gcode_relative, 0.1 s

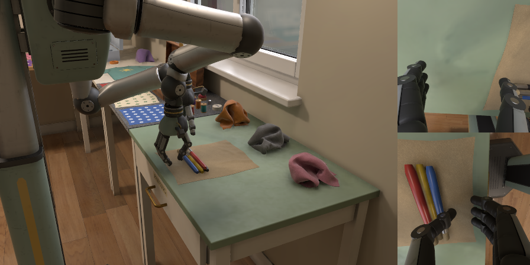R 321 -1 796, -3 1 -100, -100 2 3, 26, tips 0 -23 145, 23 21 147, 0 21 147, -23 20 146. L 443 198 818, 0 0 -100, 0 -100 0, 126, tips 0 76 145, 23 -74 147, 0 -74 147, -23 -74 147. Base. Camera -33 -996 1327, 38 84 -39, 91 -41 -1

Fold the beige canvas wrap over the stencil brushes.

T1 G91 G1 X0.2 Y-0.4 Z-2.1 A0.0 B0.0 C0.0 S25.8
